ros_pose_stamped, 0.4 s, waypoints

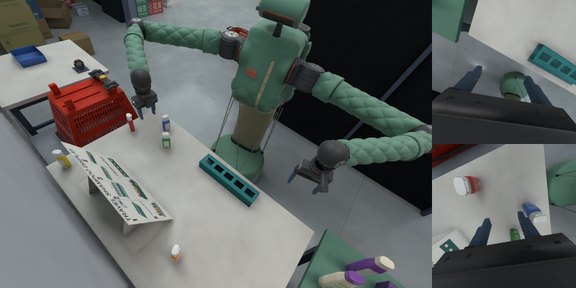R 661 -362 142, -1 0 -100, -96 28 1, 58. L 634 434 218, 0 0 -100, 12 -99 0, 92. Base. Camera 1187 278 891, -59 -26 -76, -53 84 12
right_pose: {position: {x: 0.6606, y: -0.3616, z: 0.1418}, orientation: {x: 0.600, y: -0.800, z: -0.003, w: 0.002}}
right_gripper: {position: 0.0580}
left_pose: {position: {x: 0.6344, y: 0.4343, z: 0.2180}, orientation: {x: 0.998, y: 0.061, z: 0.001, w: 0.002}}
left_gripper: {position: 0.0916}
base: {forward: 0.0000, left: 0.0000, turn_left: 0.000}

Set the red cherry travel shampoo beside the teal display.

right_pose: {position: {x: 0.7069, y: -0.4581, z: 0.1392}, orientation: {x: 0.596, y: -0.803, z: -0.001, w: -0.002}}
left_pose: {position: {x: 0.6313, y: 0.4454, z: 0.2226}, orientation: {x: 0.993, y: 0.120, z: 0.000, w: -0.001}}
base: {forward: -0.0001, left: 0.0001, turn_left: 0.000}
